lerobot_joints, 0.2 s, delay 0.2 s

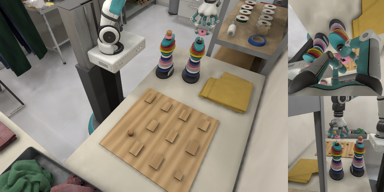R joints -43 19 90 -3 72 113, 468 361 332, 2 -5 -100, 34 -94 6, 66, tips 0 28 100, 26 -8 108, 29 37 147, -30 37 147, -26 -8 108. Torso joints 690. Base. Camera 719 -626 842, -37 54 -76, 83 56 0
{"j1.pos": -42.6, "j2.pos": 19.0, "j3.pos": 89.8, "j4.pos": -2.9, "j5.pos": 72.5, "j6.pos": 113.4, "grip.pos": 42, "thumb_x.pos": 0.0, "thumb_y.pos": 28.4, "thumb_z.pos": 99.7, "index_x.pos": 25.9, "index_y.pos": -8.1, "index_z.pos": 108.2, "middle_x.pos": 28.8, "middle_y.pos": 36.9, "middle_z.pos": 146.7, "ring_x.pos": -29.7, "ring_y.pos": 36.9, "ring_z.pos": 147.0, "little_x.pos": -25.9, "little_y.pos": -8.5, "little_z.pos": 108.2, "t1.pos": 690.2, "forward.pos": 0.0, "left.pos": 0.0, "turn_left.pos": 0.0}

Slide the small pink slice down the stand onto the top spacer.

{"j1.pos": -42.6, "j2.pos": 19.4, "j3.pos": 90.5, "j4.pos": -2.7, "j5.pos": 71.2, "j6.pos": 113.4, "grip.pos": 32, "thumb_x.pos": 0.0, "thumb_y.pos": 27.6, "thumb_z.pos": 100.2, "index_x.pos": 25.4, "index_y.pos": -8.0, "index_z.pos": 109.0, "middle_x.pos": 14.6, "middle_y.pos": 34.9, "middle_z.pos": 144.4, "ring_x.pos": -14.6, "ring_y.pos": 34.5, "ring_z.pos": 144.2, "little_x.pos": -25.2, "little_y.pos": -8.0, "little_z.pos": 108.7, "t1.pos": 690.2, "forward.pos": 0.1, "left.pos": -0.1, "turn_left.pos": 0.0}
